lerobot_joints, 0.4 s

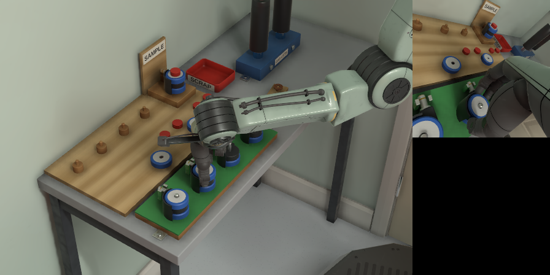R joints -37 15 79 -36 -104 103, 522 179 67, 0 0 -100, 31 -95 0, 48, tips 20 22 148, 31 88 150, 9 90 150, -13 51 67. Torso joints 720. Base. Camera 195 1219 1071, 23 -73 -64, -96 -29 0
{"j1.pos": -37.0, "j2.pos": 14.6, "j3.pos": 79.4, "j4.pos": -36.2, "j5.pos": -104.4, "j6.pos": 102.8, "grip.pos": 41, "thumb_x.pos": 19.5, "thumb_y.pos": 21.9, "thumb_z.pos": 147.8, "index_x.pos": 31.3, "index_y.pos": 88.0, "index_z.pos": 150.0, "middle_x.pos": 8.6, "middle_y.pos": 89.7, "middle_z.pos": 150.0, "ring_x.pos": -13.4, "ring_y.pos": 51.3, "ring_z.pos": 67.1, "t1.pos": 719.6, "forward.pos": 0.0, "left.pos": 0.0, "turn_left.pos": 0.0}

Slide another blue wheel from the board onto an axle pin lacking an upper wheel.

{"j1.pos": -37.0, "j2.pos": 14.6, "j3.pos": 82.5, "j4.pos": -36.7, "j5.pos": -106.8, "j6.pos": 100.9, "grip.pos": 49, "thumb_x.pos": 19.4, "thumb_y.pos": 18.5, "thumb_z.pos": 148.3, "index_x.pos": 31.3, "index_y.pos": 93.5, "index_z.pos": 149.9, "middle_x.pos": 8.6, "middle_y.pos": 93.9, "middle_z.pos": 150.0, "ring_x.pos": -13.3, "ring_y.pos": 48.1, "ring_z.pos": 78.3, "t1.pos": 719.7, "forward.pos": 0.0, "left.pos": 0.0, "turn_left.pos": 0.0}
